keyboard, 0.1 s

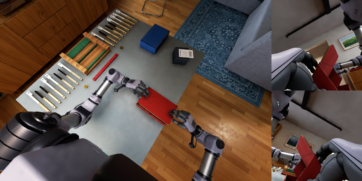R 215 626 46, -79 41 46, -20 -88 44, 50, tips 16 15 124, 24 80 125, 5 79 126, -11 40 66, -27 37 59. L 52 626 170, 69 40 -60, -47 88 4, 50, tips 16 -14 124, 23 -80 125, 5 -80 125, -11 -40 66, -27 -38 60. Base. Camera 1523, 0 95 31, 100 0 0

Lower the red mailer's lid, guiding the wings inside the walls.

R> f6 s3 i1 q1 l6 x1 L> a3 f6 s1 i6 e1 j1
